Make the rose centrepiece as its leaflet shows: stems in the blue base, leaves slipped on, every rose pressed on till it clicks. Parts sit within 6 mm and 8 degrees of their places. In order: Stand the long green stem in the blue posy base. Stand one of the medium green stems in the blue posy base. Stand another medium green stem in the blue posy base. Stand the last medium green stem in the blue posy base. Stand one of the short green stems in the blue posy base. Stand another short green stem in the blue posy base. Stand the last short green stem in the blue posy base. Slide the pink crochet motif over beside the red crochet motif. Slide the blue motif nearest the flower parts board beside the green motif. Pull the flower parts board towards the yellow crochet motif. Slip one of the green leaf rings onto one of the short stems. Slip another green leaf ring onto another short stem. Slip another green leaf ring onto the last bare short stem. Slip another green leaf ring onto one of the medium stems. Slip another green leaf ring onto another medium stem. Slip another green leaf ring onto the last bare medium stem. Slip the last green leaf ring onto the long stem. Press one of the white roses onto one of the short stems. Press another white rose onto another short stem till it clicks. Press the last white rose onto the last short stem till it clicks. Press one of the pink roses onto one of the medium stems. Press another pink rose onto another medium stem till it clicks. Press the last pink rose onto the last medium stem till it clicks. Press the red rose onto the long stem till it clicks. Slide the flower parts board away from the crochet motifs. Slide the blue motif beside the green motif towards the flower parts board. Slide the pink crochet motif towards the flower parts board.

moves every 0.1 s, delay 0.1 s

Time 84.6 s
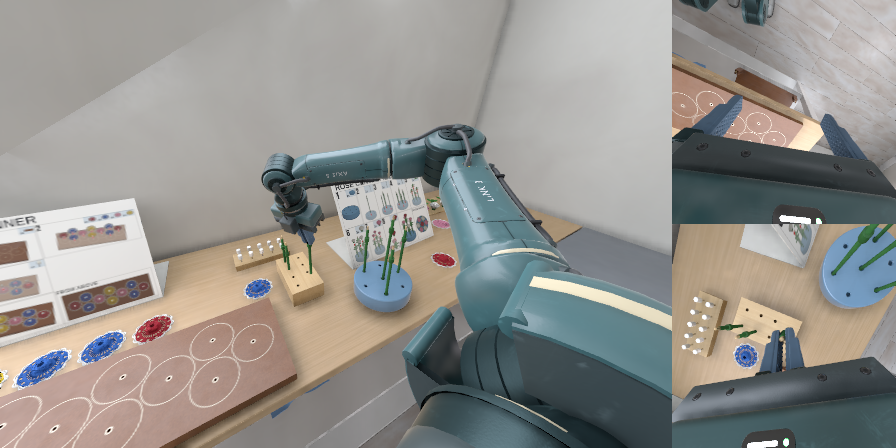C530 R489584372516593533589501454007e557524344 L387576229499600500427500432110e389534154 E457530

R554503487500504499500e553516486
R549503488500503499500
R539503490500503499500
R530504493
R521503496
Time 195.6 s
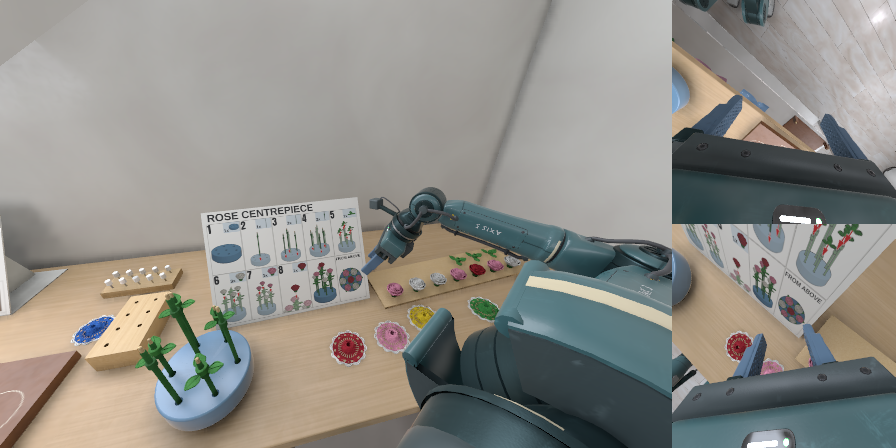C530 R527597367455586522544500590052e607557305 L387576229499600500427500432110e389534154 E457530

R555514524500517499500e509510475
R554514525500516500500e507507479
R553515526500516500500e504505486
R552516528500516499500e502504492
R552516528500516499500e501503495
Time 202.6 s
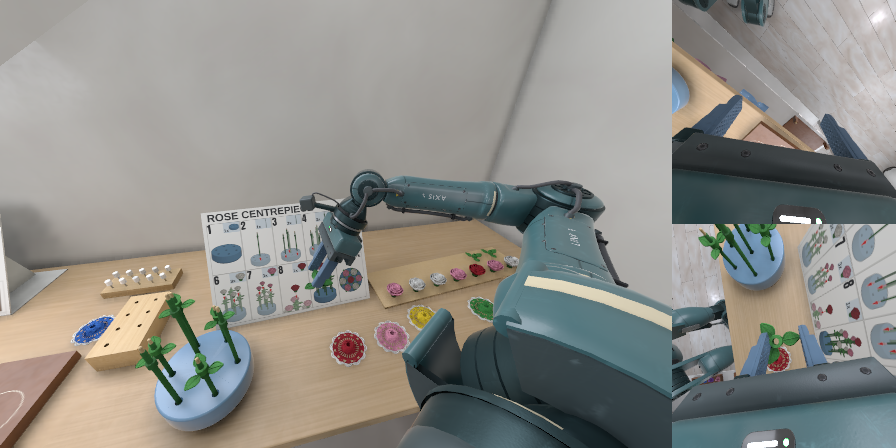C530 R483583337453587484467500594040e582539335 L387576229499600500427499432110e389534154 E457530

R449485470500482500500
R452485472500482501500
R456488474500484501500
R464490480500487501500
R473492485500490500500
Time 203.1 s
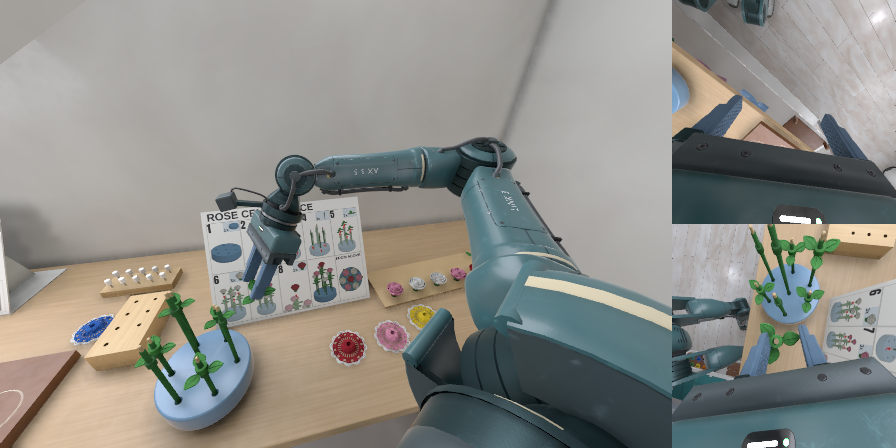C530 R458575322461587470439500580040e555526345 L387576229499600500427499432110e389534154 E457530

R482495489500493500500
R488497492500496501500
R492497496500497501500
R496498499
R498500500
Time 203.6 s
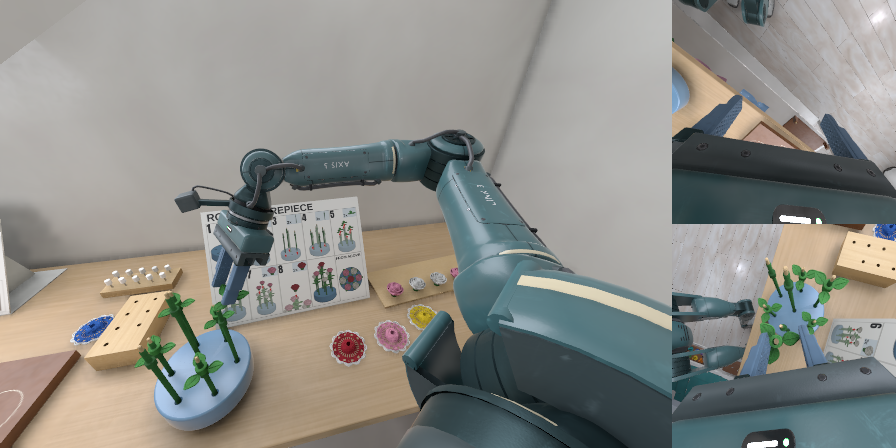C530 R452573318463587467433500574040e547524346 L387576229499600500427500432110e389534154 E457530

hold
R500500500
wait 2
R497500498e496495499
R493501497
R491501497
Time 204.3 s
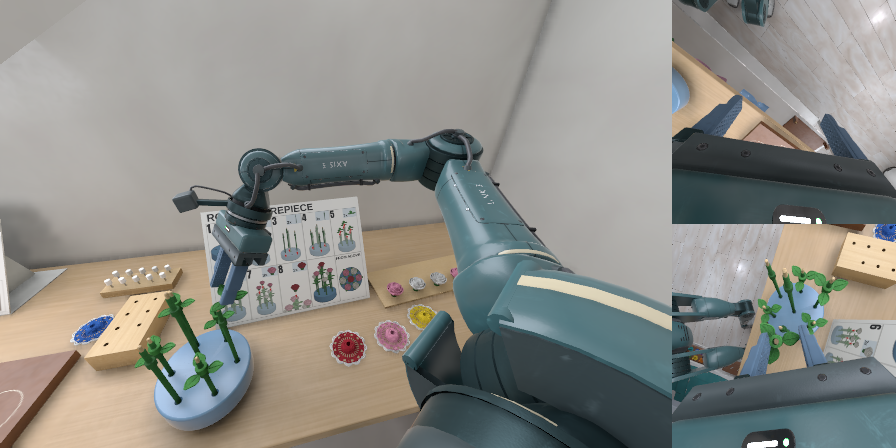C530 R451574318463587467433500574040e545523346 L387576229499600500427500432110e389534154 E457530

R491501497
R492501497500501500500
R495502498
R498502499
R499502500
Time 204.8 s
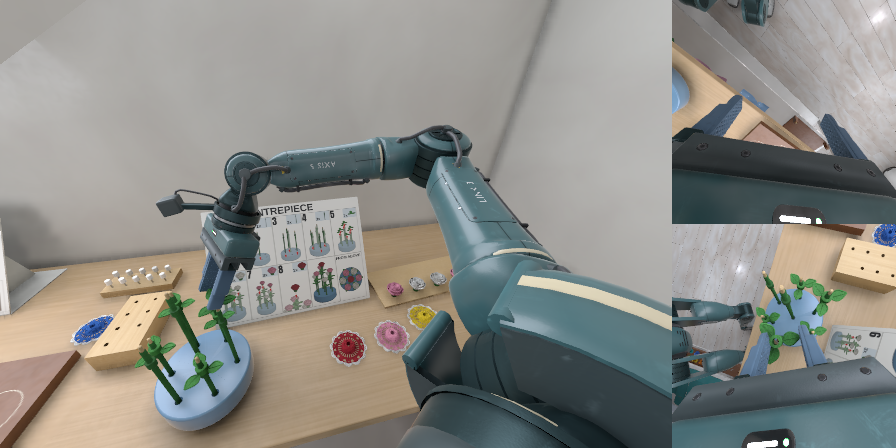C530 R447575316463587467433500575040e541523346 L387576229499600500427500432110e389534154 E457530

R500505500
R500508500
R500510500
R500511500
R500512500
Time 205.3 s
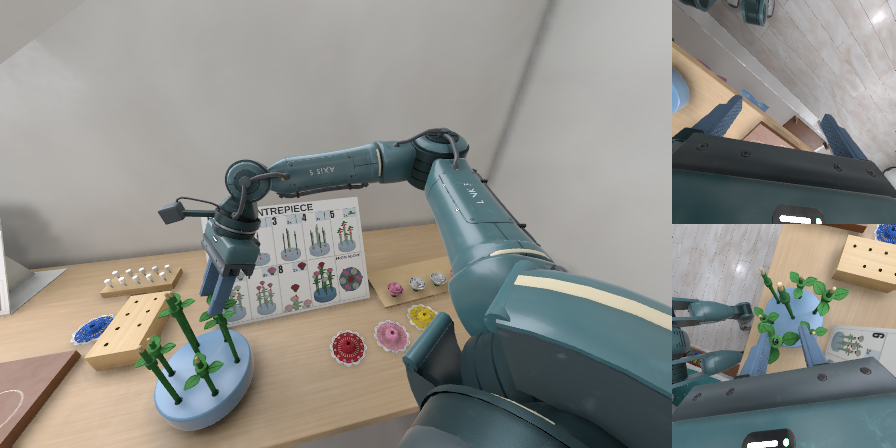C530 R447578316463587467433500575040e541525346 L387576229499600500427500432110e389534154 E457530

R500513500
R500513500
R500511500
R500507500
R500504500
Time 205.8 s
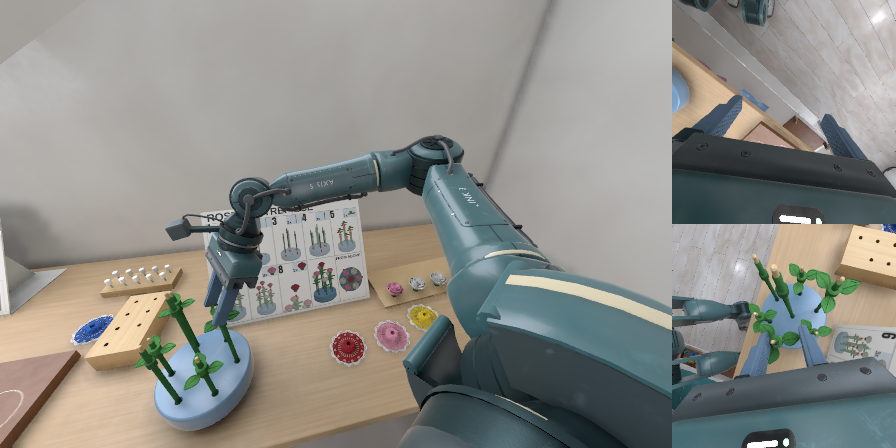C530 R447585316463587467433500575040e540527347 L387576229499600500427500432110e389534154 E457530

R500502500
hold
hold
R500501500500500500510
R500501500500500500505
hold
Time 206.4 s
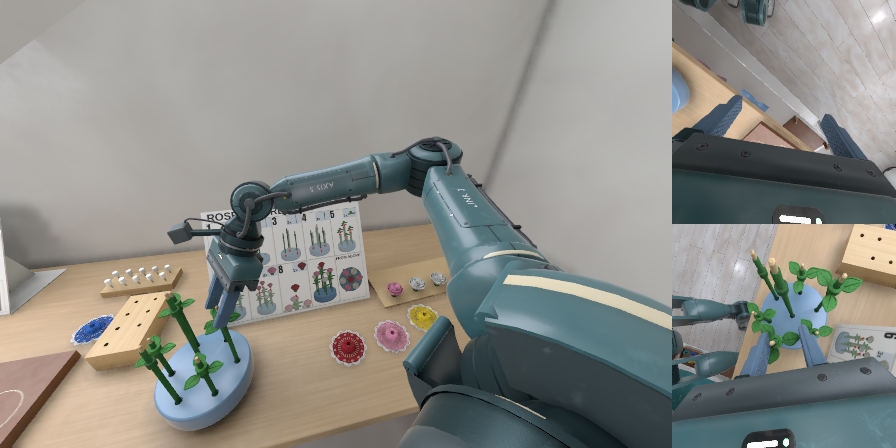C530 R447585316463587467433500575043e540527347 L387576229499600500427500432110e389534154 E457530

hold
R501496500500500500507
R501488501
R507483505500502500500
R517481510500507500500
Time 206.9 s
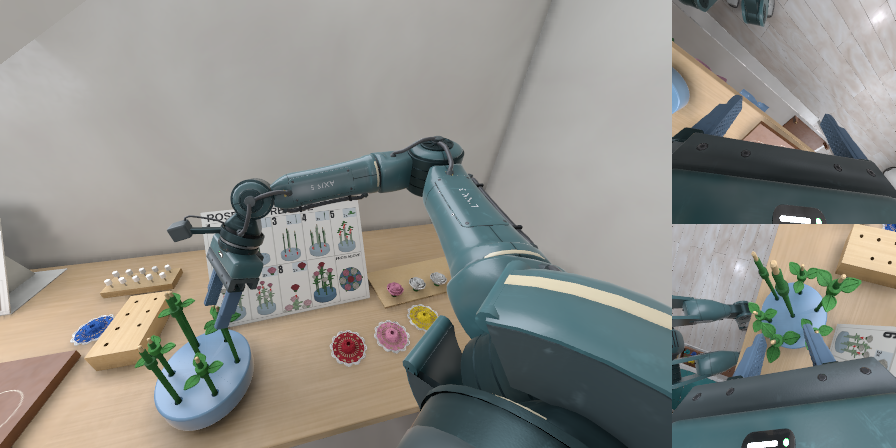C530 R447582317463587467434500575052e542526347 L387576229499600500427500432110e389534154 E457530

R529487517500513500500e539497495
R542500524500520500500e554504491
R550510527500524500500e562514486
R552513528500525500500e563521481
R551514529500525500500
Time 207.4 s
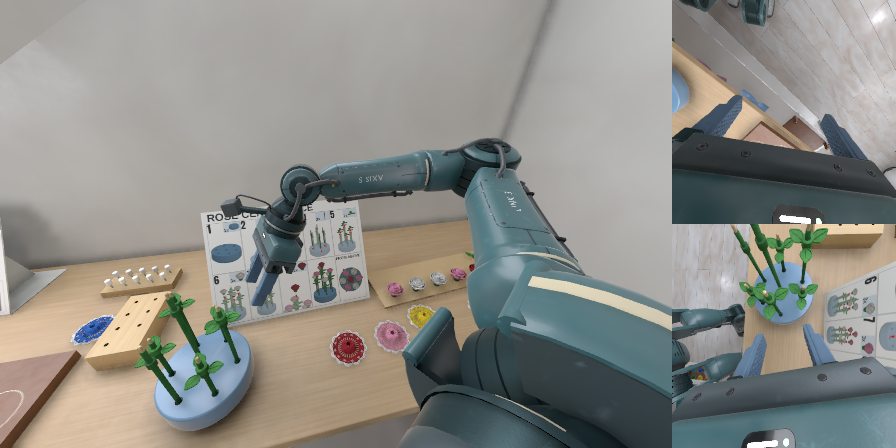C530 R467581328454587481461500592052e571531341 L387576229499600500427500432110e389534154 E457530

R551514529500525500500
R552514529500525499500
R552514529500525499500
R552513529500525499500
R553513529500525499500
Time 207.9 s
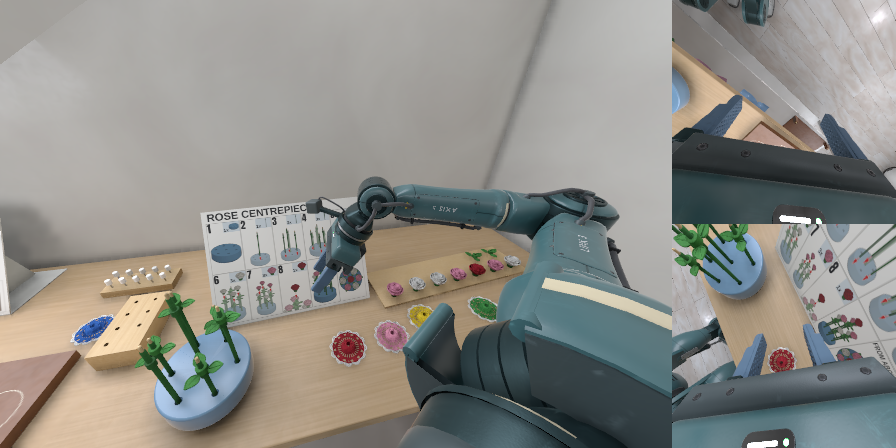C530 R495588344450586504507500600052e597549322 L387576229499600500427500432110e389534154 E457530

R553512530500525500500e526530459
R552513530500525500500e521525461
R552513530500525499500e516520465
R553513530500525499500e512516468
R552513529500525500500e509513472
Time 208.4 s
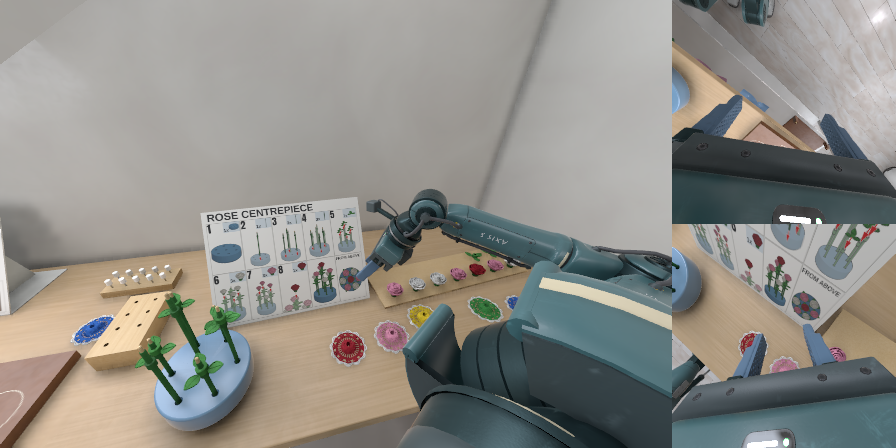C530 R523595359457587526551500586052e608562302 L387576229499600500427500432110e389534154 E457530

R552513529500525500500e507509476
R552513529500525499500e505505482
R552514529500525499500e503505486
R552514529500525500500e501505491
R551514529500525500500e501502495
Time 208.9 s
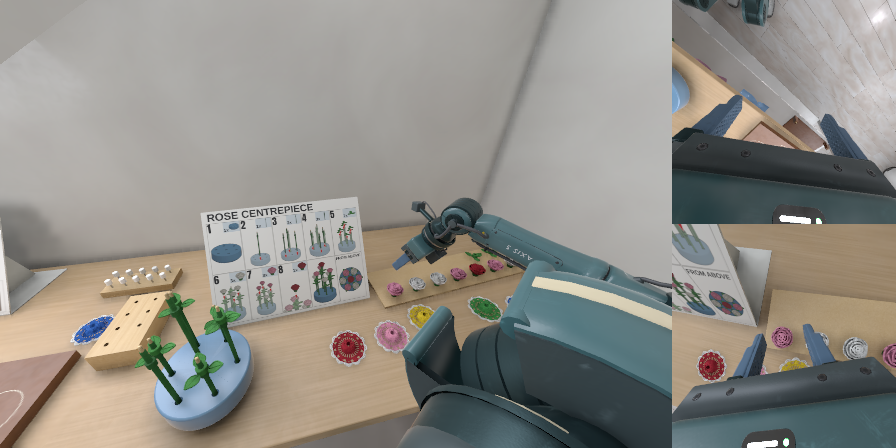C530 R551602375473587542585500553052e611565293 L387576229499600500427500432110e389534154 E457530

R551514529500526499500e500501500
R551513529500526499500e499500504
R551513529500525500500e497501508
R552514529500525500500e496500512
R552514530501525500500e495498517
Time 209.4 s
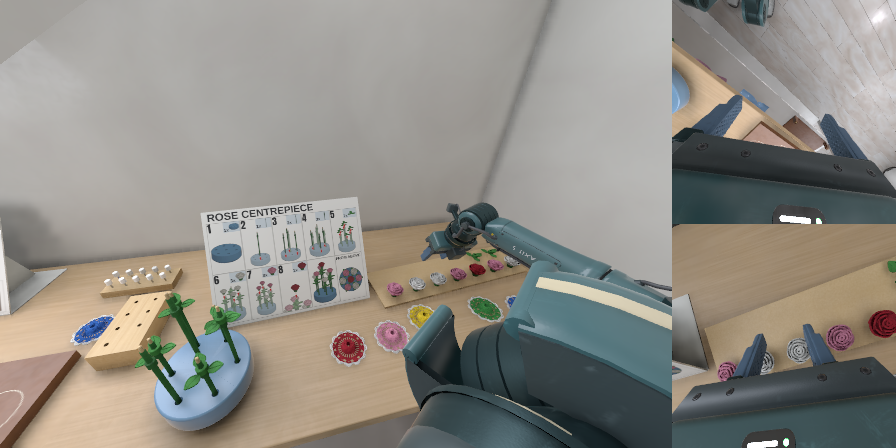C530 R579610391495587549600501509052e610566295 L387576229499600500427500432110e389534154 E457530

R551514530501525499500e494496520
R550513529500525499500e492493524
R551513529500525500500e490489529
R548513529500523500500e487487531
R544513526500522500500
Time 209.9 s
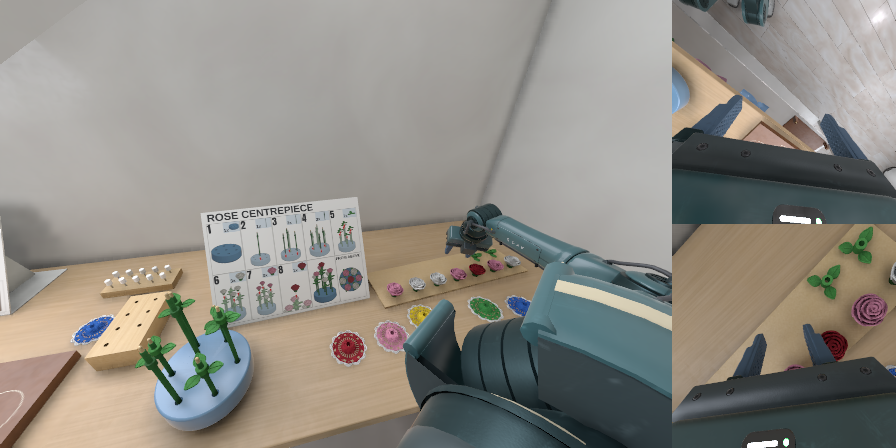C530 R605617405516587546594501467052e606563305 L387576229499600500427500432110e389534154 E457530

R537510522501519499500
R530507518501515499500e480471535
R523503513500511499500e478469532
R516500510500507499500
R509501507501504500500
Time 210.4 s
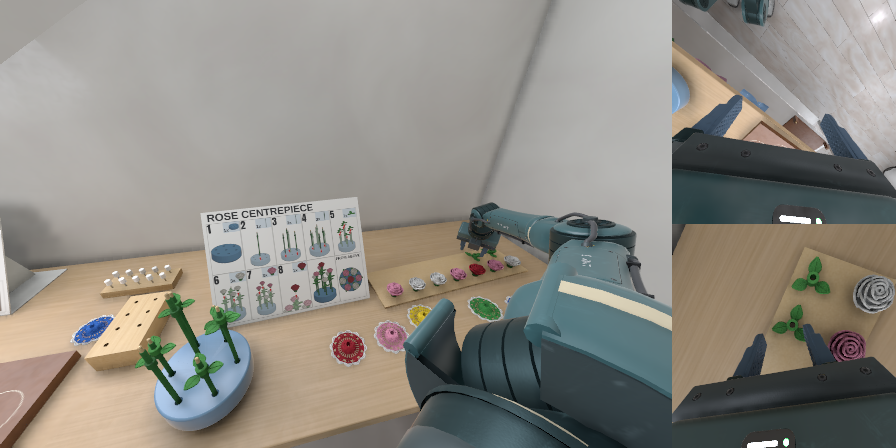C530 R625622415530587538578500438052e594548326 L387576229499600500427500432110e389534154 E457530

R505502505501503500500
hold
hold
R500499501
hold
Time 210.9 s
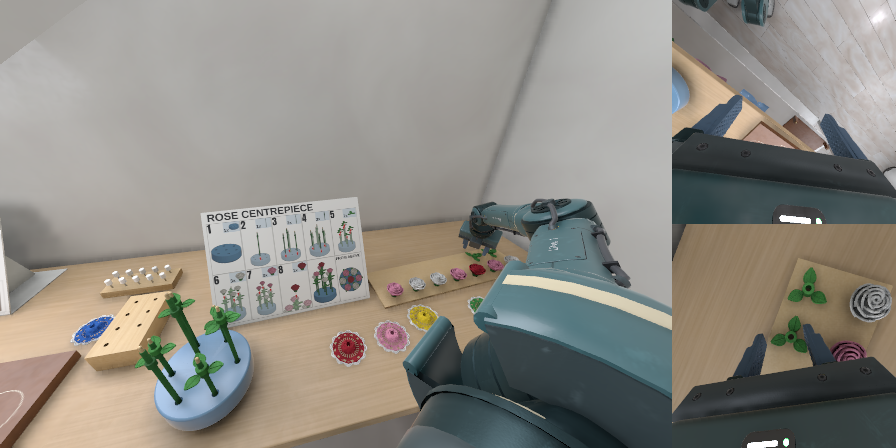C530 R626623417532587538576501435052e591547329 L387576229499600500427500432110e389534154 E457530

hold
hold
R499503501500498500500
R498505502500496500500
R499507502500496500500
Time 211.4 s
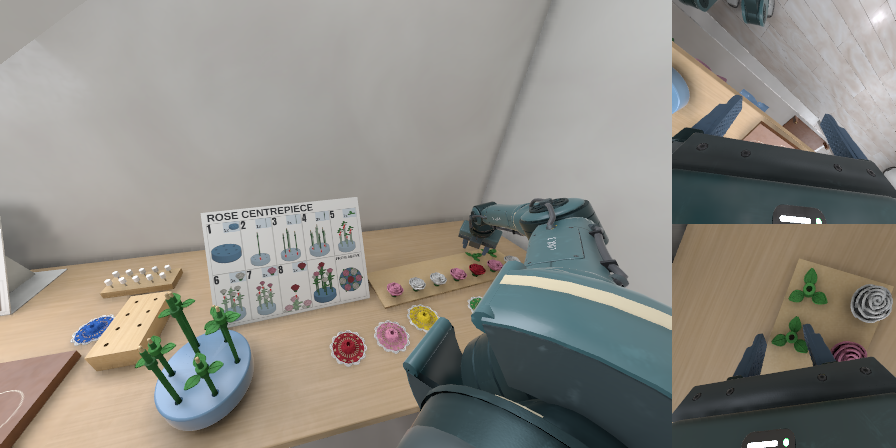C530 R626623418531587539577501437052e590547330 L387576229499600500427500432110e389534154 E457530

R499509502500497500500
R499510501
R500509500
R500506500
R500503500
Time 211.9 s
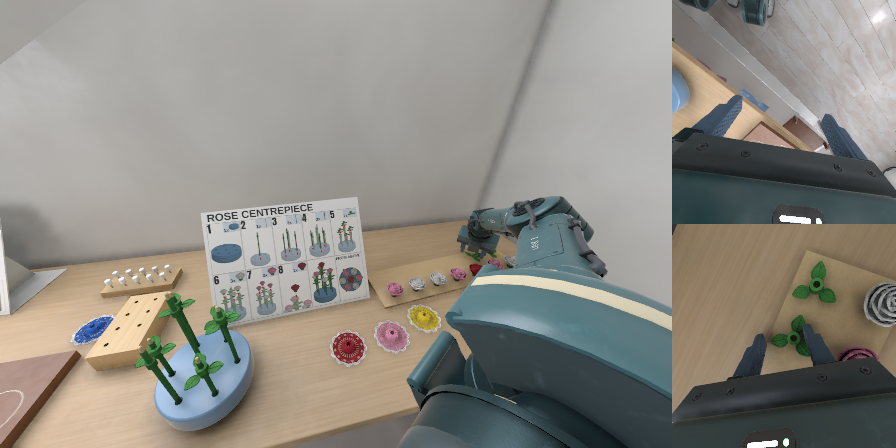C530 R626628418530587540579501439052e587548333 L387576229499600500427500432110e389534154 E457530

Re500502499
hold
hold
R499502500500500500460
R499502500500500500460
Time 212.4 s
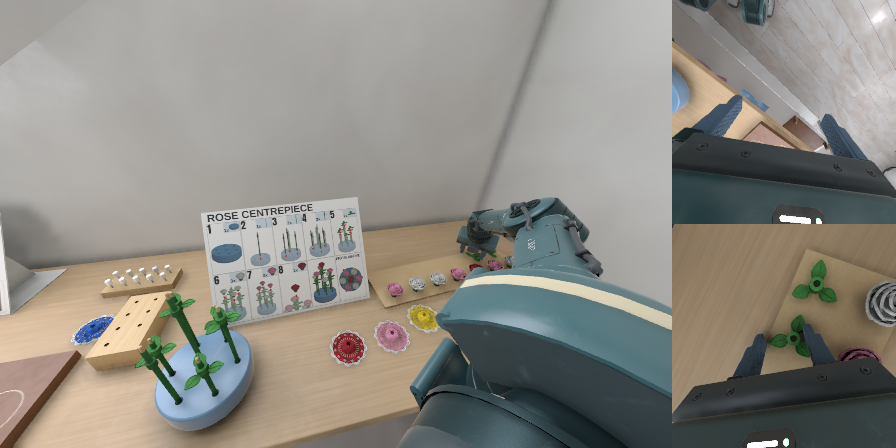C530 R626628418530587540579500439052e587549333 L387576229499600500427500432110e389534154 E457530

R499502501500500501460
R499502501500500501490
R499502501500500500490
R499502500500500500490
hold
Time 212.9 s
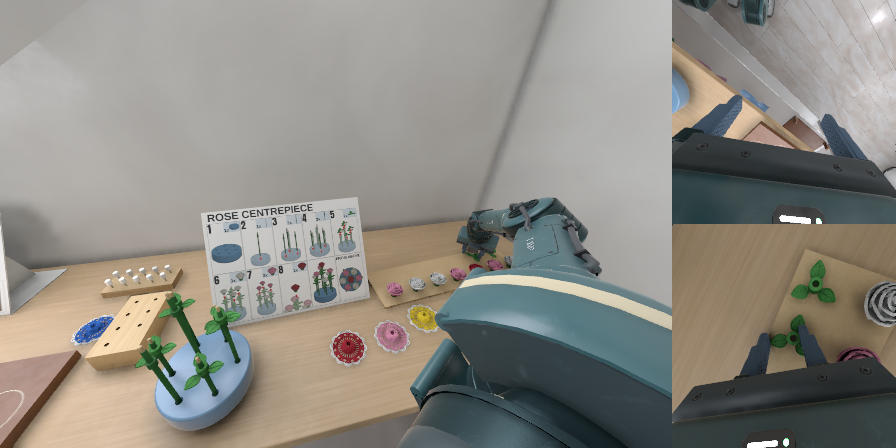C530 R626628418531587539579500439040e586549333 L387576229499600500427500432110e389534154 E457530

hold
hold
hold
R499495500500499501500
R497488499
R489485494500496501500
